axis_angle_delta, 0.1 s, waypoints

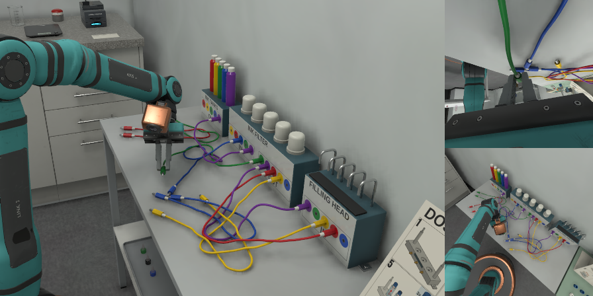R 458 214 58, -19 -68 -71, 96 -28 1, 13. Camera 240 -906 710, 29 84 -46, 95 -32 2

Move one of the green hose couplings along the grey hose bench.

position: -2.1 2.8 -3.4; rotation: 0.00 0.07 -1.00 7.9; gripper: 0.0
